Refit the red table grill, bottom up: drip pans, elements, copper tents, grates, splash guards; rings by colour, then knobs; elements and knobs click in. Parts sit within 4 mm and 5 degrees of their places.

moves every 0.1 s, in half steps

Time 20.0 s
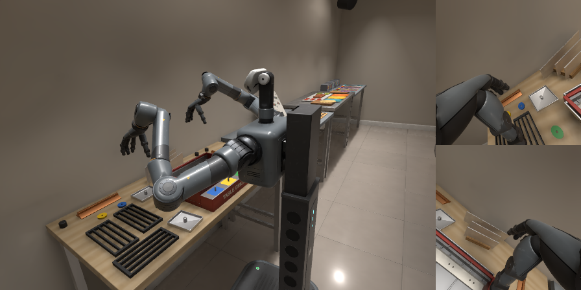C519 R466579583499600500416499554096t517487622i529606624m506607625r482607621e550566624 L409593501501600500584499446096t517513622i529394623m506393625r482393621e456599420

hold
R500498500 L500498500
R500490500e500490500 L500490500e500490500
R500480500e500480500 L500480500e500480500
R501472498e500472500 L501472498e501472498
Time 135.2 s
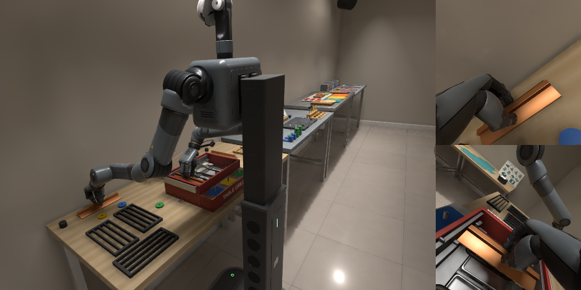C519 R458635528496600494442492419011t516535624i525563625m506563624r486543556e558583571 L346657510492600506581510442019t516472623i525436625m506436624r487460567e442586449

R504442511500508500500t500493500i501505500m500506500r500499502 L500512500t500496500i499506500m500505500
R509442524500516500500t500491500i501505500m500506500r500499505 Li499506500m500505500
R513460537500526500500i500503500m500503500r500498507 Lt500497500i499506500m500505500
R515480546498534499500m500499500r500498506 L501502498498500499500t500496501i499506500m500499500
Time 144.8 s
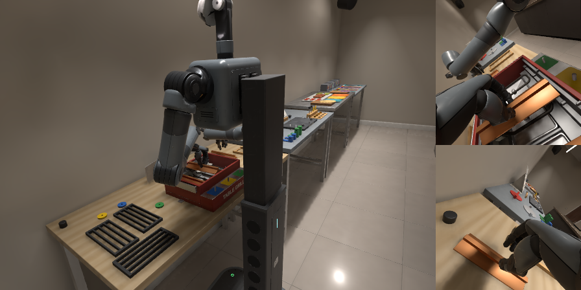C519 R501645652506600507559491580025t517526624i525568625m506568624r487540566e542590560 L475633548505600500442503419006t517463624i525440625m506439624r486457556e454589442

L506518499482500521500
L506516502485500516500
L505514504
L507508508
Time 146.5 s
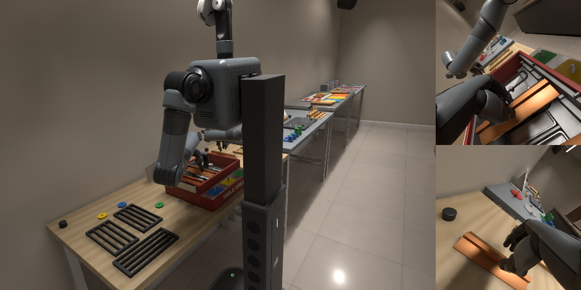C519 R501649652506600508559490580025t517526624i525568625m506568624r487540566e541590560 L475638548505600506442507419008t516463624i525439625m506439624r486457556e454589439

R502542501500500500500t500504500i500496500m500497500 L500500500
R500534500t500506500i499494500m500495500 L498482499
R500524500i499494500 L495460496t500501500i500499500m500499500
R500512500t500505500i499493500m500495500 L480442487500494500500t500510499i501493499m500492500r500501502e498496486
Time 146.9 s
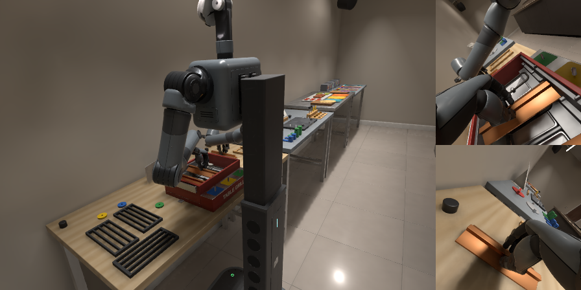C519 R502657653506600508559490580016t517530624i525562625m506563625r487540566e540590561 L475634548505600505442507419010t516465624i525438625m506438624r486457556e453589439

Rt500505500i499493500m500495500 L461438479500486500500t500515500i501488500m500486501r500502506
Rt500505500i499493500m500495500 L435450467497478500500t500518500i501484500m500482501r500503507
Rt500506499i500498499m500495500 L417466458497474500500t500517500i501484500m500483500r500502506
Rt500508499m500500499 L407478451497470500500i501490500m500490500r500500505
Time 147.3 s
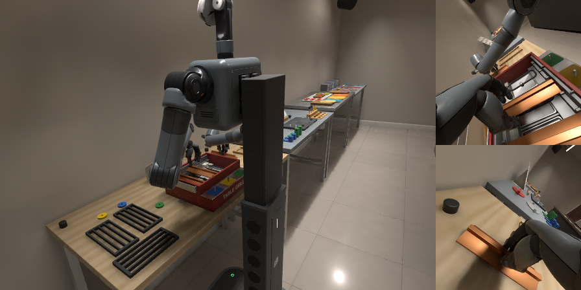C519 R501656653506600508559490580011t516531625i524558626m506560625r487540566e540590561 L465624542504600505452507412041t516480624i526425625m506422625r487460563e452586431

R501506498t500509499m500501500 L405484450497470500500m500497500
R501504498t500509499 L403486450496470502500i500499500m500502500e506482452
Rt501508499m500499500 L404486451498470503500r500500501
R504502501t501512496i499493498m500495498r500500499 L407486451496468502500
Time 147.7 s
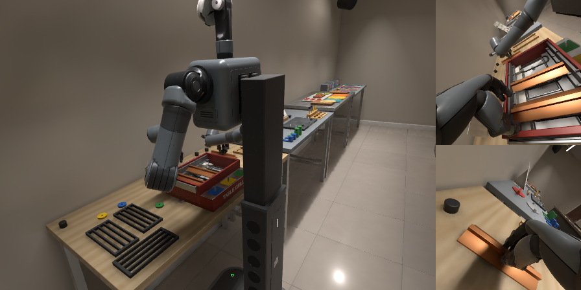C519 R501656653506600508559490580010t516534625i525560625m506561625r487540566e540590561 L441620530502600504476505403055t516489624i527417625m506417625r487459566e453582420

Rt502519493i499489496m500492496r500500497 L405486450497468500500
Rt503524490i499486495m500489495 L404486448497470500500
R502500501r500500497 L404486448497470500500
Rr500500497 L405486450497468500500
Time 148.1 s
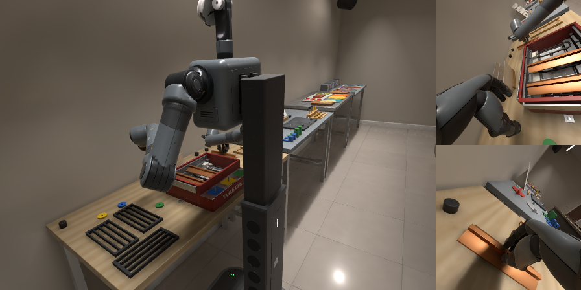C519 R501656653506600508559491580007t516536624i525560625m506560625r487540564e540590561 L423617520502600503496503400055t516489624i527417625m506417625r487460567e453577413

R502498501r500500497 L405486450496468502500e500492487
Rr500500497 L405486450496470502500
L407490451497470500500
Rr500501497 L415504454497472500500
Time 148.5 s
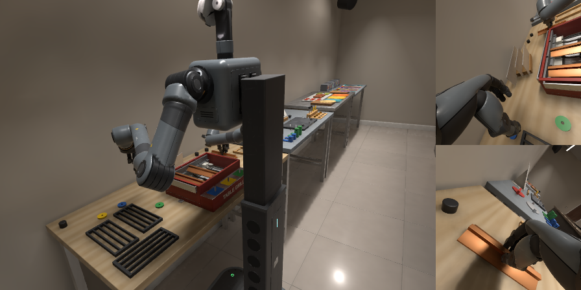C519 R502656653506600507559490580007t516536624i525559625m506560625r487540560e540590561 L400614508501600501522501402055t516489624i527417625m506417625r487460567e451576410

L430522460498476499500
L455536474500486500500
Rr500501499 L478542489499492502500
L494528498
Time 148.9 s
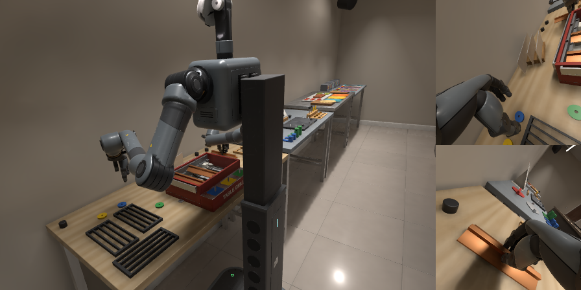C519 R502656653506600508559490580007t516536624i525559625m506560625r487541558e540590561 L389620502502600500533500406055t516489624i527417625m506417625r487460567e452576411

L500510500
Rr500501499
hold
R498496499
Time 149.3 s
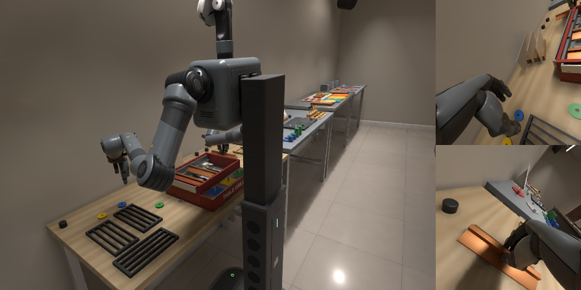C519 R502656653506600508559490580007t516536624i525559625m506560625r486542557e540590561 L389622502501600500534499406055t516489624i527417625m506417625r487460567e452576411

R498488499
R501478498
R503470500e512498501
R500468500
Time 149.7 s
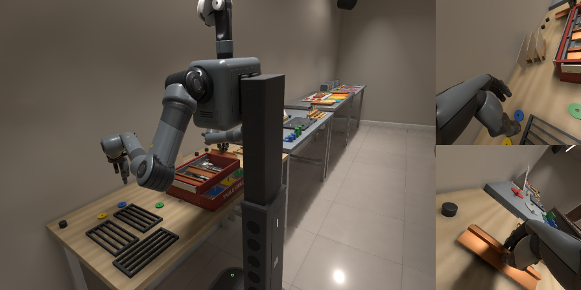C519 R502652653506600508559490580007t516536624i525559625m506560625r486543556e541590560 L389622502501600500534499406055t516489624i527417625m506417625r487460567e452576411

R500484500
R500502500
R500508500
hold
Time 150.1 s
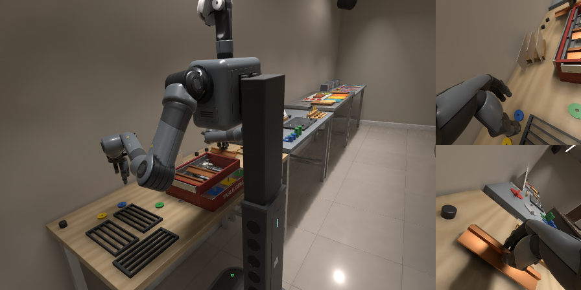C519 R502651653506600508559490580007t516536624i525559625m506560625r486543556e542590561 L389622502501600500534499406055t516489624i527417625m506417625r487460567e452576411

hold
hold
B496500500
B484500498
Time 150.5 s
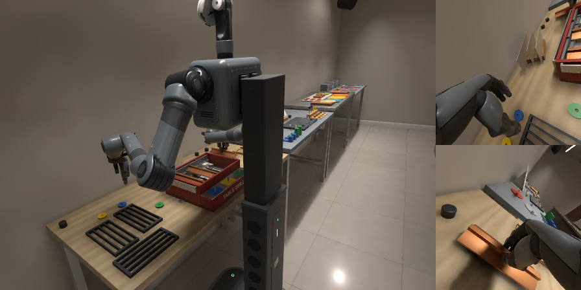C519 R502651652506600507559490580007t516536624i525559625m506560625r486543556e542590560 L390623502501600500534499406055t516489624i527417625m506417625r487460567e452576411

B468500497
B455500495
B449500495
B451500494
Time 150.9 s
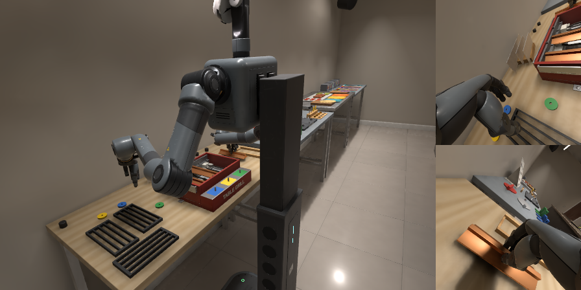C519 R521651641506600508560490579007t516536624i525559625m506560625r486543556e557590551 L406622491501600500533500406055t516489624i527417625m506417625r487460567e465576402

B461500495
B477500497
hold
Rt504521492i499486495
